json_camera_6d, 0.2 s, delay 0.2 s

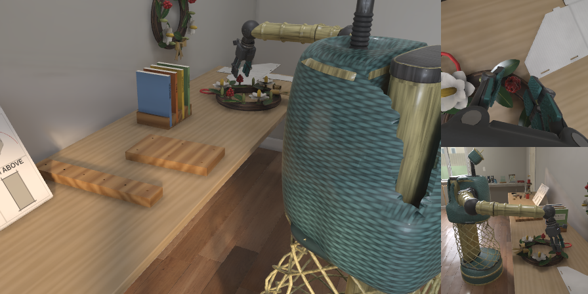R 97 -369 2147, -18 71 68, 90 -16 40, 50. Base. Camera 684, 2 -90 -43
{"arm": {"position": [0.097, -0.369, 2.147], "rotation": [-0.391, -0.690, 0.609, 0.903, -0.158, 0.400], "gripper": 0.050}, "base": [0.000, 0.000, 0.000]}

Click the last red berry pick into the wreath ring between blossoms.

{"arm": {"position": [0.108, -0.423, 2.097], "rotation": [-0.394, -0.689, 0.608, 0.903, -0.165, 0.398], "gripper": 0.112}, "base": [0.000, 0.000, 0.000]}
